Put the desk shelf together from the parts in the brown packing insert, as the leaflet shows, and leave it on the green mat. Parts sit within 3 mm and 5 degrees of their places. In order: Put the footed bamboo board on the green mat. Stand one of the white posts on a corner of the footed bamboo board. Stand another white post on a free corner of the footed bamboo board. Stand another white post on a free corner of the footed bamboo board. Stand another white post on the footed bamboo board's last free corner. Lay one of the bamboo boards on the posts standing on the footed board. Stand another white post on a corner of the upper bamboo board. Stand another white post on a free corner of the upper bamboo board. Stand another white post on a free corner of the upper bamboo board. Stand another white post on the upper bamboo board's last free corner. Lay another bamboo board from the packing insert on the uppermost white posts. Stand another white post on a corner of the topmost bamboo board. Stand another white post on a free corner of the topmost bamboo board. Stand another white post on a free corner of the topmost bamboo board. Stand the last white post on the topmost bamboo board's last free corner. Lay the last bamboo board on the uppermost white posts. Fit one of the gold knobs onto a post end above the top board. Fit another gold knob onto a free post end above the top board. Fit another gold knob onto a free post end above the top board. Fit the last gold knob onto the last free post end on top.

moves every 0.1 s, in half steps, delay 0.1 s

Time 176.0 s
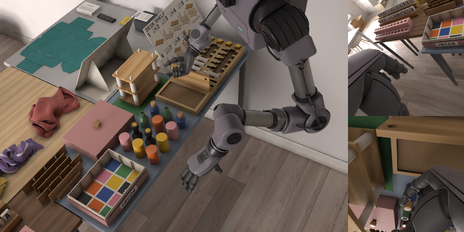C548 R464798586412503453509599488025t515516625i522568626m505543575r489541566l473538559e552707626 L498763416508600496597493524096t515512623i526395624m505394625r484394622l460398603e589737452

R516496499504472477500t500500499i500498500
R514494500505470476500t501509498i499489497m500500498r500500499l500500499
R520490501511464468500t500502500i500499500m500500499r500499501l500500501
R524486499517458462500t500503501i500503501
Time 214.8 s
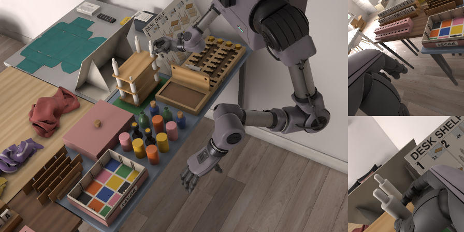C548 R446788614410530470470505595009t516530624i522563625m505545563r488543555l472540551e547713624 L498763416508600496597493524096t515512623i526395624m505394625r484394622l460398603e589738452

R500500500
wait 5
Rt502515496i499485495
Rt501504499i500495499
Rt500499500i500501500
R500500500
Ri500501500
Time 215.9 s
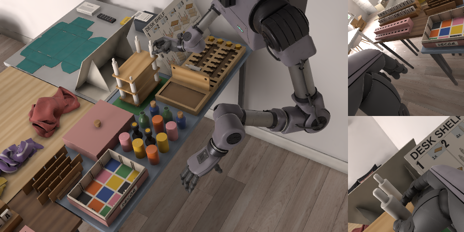C548 R446788614410531470470505595012t516528624i522564626m505545563r488543555l472540551e547713624 L498763416508600496597493524096t515512623i526395624m505394625r484394622l460398603e589738452

Rt500499500
Rt500497500i500503500
Rt500493500i501507500m500499504r500499503l500499503
Ri501506500m500499506r500497506l500498505
Rt499497500i500503500m500500506r500498508l501498505
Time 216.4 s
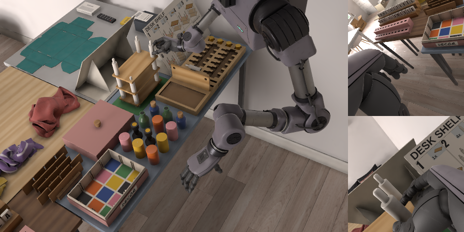C548 R446788614410531470470505595017t516525624i522568626m505545563r488542556l472539552e547713624 L498763416508600496597493524096t515512623i526395624m505394625r484394622l460398603e589738452

Rm500500506l500499505
Rm500499505r500500504
R504498502m500499504r500500503
R515490505l500500501
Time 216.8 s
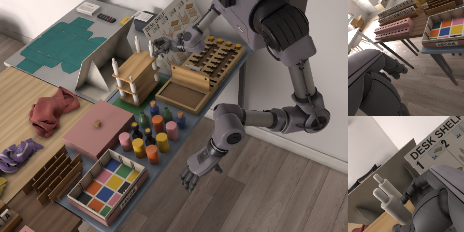C548 R446788614410531470470505595021t515522624i523571626m505544572r489540564l473538558e547713624 L498763416508600496597493524096t515512623i526395624m505394625r484394622l460398603e589738452

R528482509
R539480515499498499500m500500501
R546488523496494496500
R551512534483484488500
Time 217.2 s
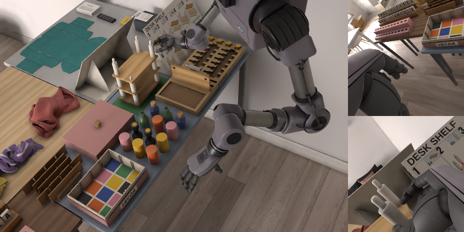C548 R452785616410531469470506595021t515522624i523571626m505543574r489540566l473538559e549708627 L498763416508600496597493524096t515512623i526395624m505394625r484394622l460398603e589738452

R551538543471476478500
R542558545467472468500
R531566542464472459500
R529564539466476449500
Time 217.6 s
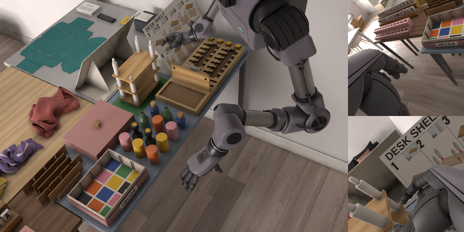C548 R463792623422536449457528586021t515522624i523571626m505543574r489540566l473538559e548698635 L498763416508600496597493524096t515512623i526395624m505394625r484394622l460398603e589738452

R526558536471482442500
R526548531478488438500
R525538523485492440500e451478524
R518524516493496455500e478492509
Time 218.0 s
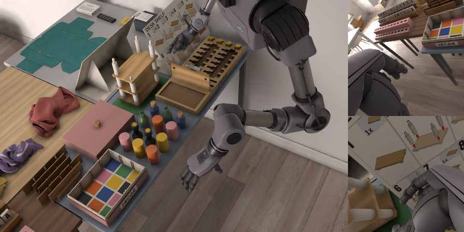C548 R470805630448549430465563569021t515522624i523571626m505543574r489540566l473538559e539694640 L498763416508600496597493524096t515512623i526395624m505394625r484394622l460398603e589738452

R512516510498500466500
R513514507501502472500
R508510506501502475500
R511512503502502470500
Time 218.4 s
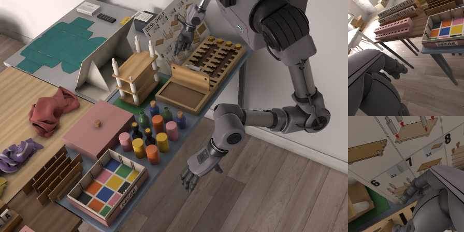C548 R474810632465559427485573567021t515522624i523571626m505543574r489540566l473538559e536692641 L498763416508600496597493524096t515512623i526395624m505394625r484394622l460398603e589737452

R520516501510506455500
R525516501516508444500
R531512498524512441500
R536508494529514443500
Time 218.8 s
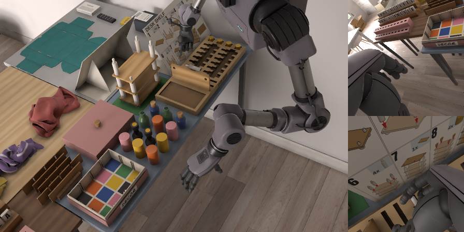C548 R479813633483572432511570571021t515522624i523571626m505543574r489540566l473538559e532694641 L498763416508600496597493524096t515512623i526395624m505394625r484394622l460398603e589737452

R540504490534516446500
R541504489537516449500
R543508487538516450500
R542520483535516453500
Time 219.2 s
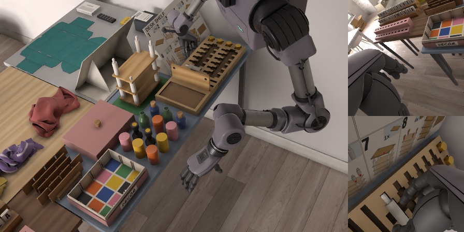C548 R488815633509588453543539581021t515522624i523571626m505543574r489540566l473538559e532704635 L498763416508600495597493524096t515512623i526395624m505394625r484394622l460398603e589737452

R529538481524512467500
R519550485513506479500
R510548490
R503536494
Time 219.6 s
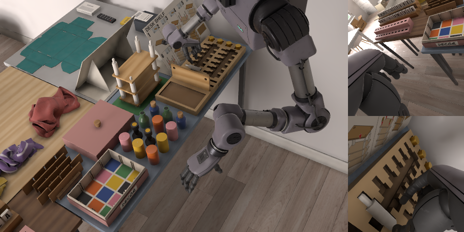C548 R496822631529590468557510581020t515522624i523571626m505543574r489540566l473538559e531723619 L498763416508600495597493524096t515512623i526395624m505394625r484394622l460398603e589737452

R500518500
R500506500500500500500
hold
hold
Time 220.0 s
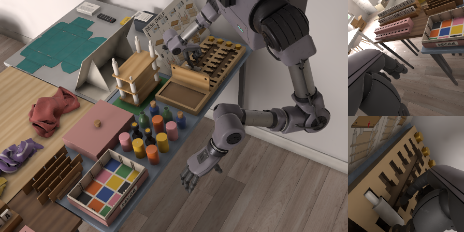C548 R496827631530590468557510581021t515522624i523571626m505543574r489540566l473538559e529726614 L498763416508600496597493524096t515512623i526395624m505394625r484394622l460398603e589737452

Rt500502500i500497500
R499502499t500501500i500498500
R500506497t500507499i499492498m500500499r500500499l500500499
R500506497t500501500i500498500m500501500r500499500l500500501
R500506500t500501500i500498500m500501500r500499500l500500501
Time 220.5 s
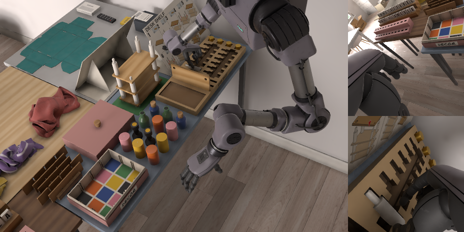C548 R496827630530590468557510581018t515523624i522569626m505543574r489540566l473538559e529727613 L498763416508600496597493524096t515512623i526395624m505394625r484394622l460398603e589737452

R499508501t501508498i500492498m500500498r500500499l500500499
R500510500t500500501i500501500m500499500r500501500l500500499
R501510499t500499501
R501510499r500500501l500500501
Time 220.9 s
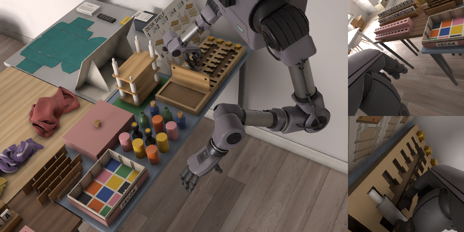C548 R496829630530590468557510581008t516530623i522561624m505544573r489540565l473538559e528728612 L498763416508600496597493524096t515512623i526395624m505394625r484394622l460398603e589737452

R499510499
R497510500
R500510500
R501510501
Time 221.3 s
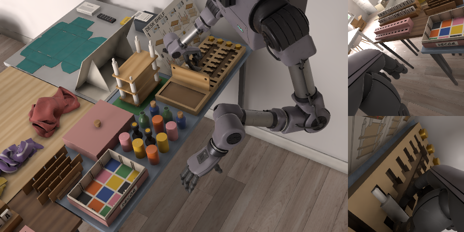C548 R496831630530590468557510581014t515526625i522567625m505543574r489540566l473538560e526729610 L498763416508600496597493524096t515512623i526395624m505394625r484394622l460398603e589737452

R500510500
R499508499
hold
Rt500497500
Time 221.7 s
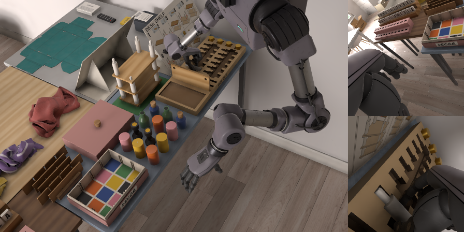C548 R496833630530590468557510581012t515528624i522567625m505543574r489540566l473538560e525730608 L498763416508600496597493524096t515512623i526395624m505394625r484394622l460398603e589737452

hold
Rt501497500
Rt501496500
Rt501500501i500498500
Rt500503501i499495500
